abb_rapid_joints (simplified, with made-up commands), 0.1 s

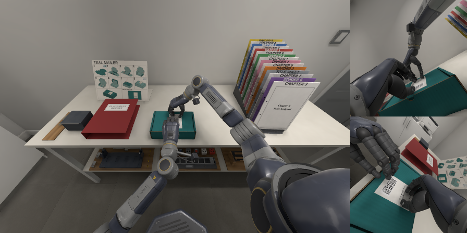R joints 29 69 -55 56 83 -84 -58, 601 -155 888, 0 0 -100, 25 97 0, 22, tips 21 29 125, 21 67 126, 4 66 125, -12 67 122, -27 69 109. L joints -16 15 -40 94 -69 -42 75, 508 -125 909, 78 -28 -55, -54 12 -83, 26, tips 13 -24 124, 21 -65 126, 4 -65 125, -13 -66 121, -27 -68 110. Torso joints 508. Base. Head -14 44. Camera 109 -20 1373, 70 -18 -70, -25 -97 0
T_ROB_R: MoveAbsJ [29.1,68.8,-54.7,55.9,83.4,-84.4,-57.9], v10, fine, tool0;
T_ROB_R: g_MoveTo 22.4;
T_ROB_R: Set_thumb [20.9,29.4,124.7];
T_ROB_R: Set_index [21.2,67.1,125.7];
T_ROB_R: Set_middle [3.6,66.3,125.3];
T_ROB_R: Set_ring [-12.3,67.3,121.9];
T_ROB_R: Set_little [-27.3,69.2,109.0];
T_ROB_L: MoveAbsJ [-16.2,14.6,-40.5,93.6,-68.6,-41.7,75.0], v10, fine, tool0;
T_ROB_L: g_MoveTo 26.0;
T_ROB_L: Set_thumb [13.5,-23.9,124.1];
T_ROB_L: Set_index [20.8,-64.9,125.7];
T_ROB_L: Set_middle [4.0,-64.9,125.4];
T_ROB_L: Set_ring [-12.6,-66.0,121.2];
T_ROB_L: Set_little [-26.9,-67.6,109.6];
Set_torso [507.8];
Set_base [0.0,0.0,0.0];
Set_head [-14.2,44.2];

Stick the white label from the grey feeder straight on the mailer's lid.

T_ROB_R: MoveAbsJ [28.9,68.2,-54.9,54.5,83.1,-83.9,-59.3], v60, fine, tool0;
T_ROB_R: g_MoveTo 26.9;
T_ROB_R: Set_thumb [10.9,25.4,124.7];
T_ROB_R: Set_index [21.2,66.7,125.9];
T_ROB_R: Set_middle [3.4,67.8,126.2];
T_ROB_R: Set_little [-27.3,69.0,109.0];
T_ROB_L: MoveAbsJ [-16.2,14.6,-40.4,93.8,-67.9,-41.9,74.4], v40, fine, tool0;
T_ROB_L: g_MoveTo 22.3;
T_ROB_L: Set_thumb [14.0,-27.2,124.4];
T_ROB_L: Set_index [20.8,-65.0,125.7];
T_ROB_L: Set_middle [4.0,-64.7,125.0];
T_ROB_L: Set_ring [-12.6,-65.2,121.3];
T_ROB_L: Set_little [-26.9,-67.8,109.7];
Set_base [-0.2,0.1,0.0];
Set_head [-14.2,44.1];
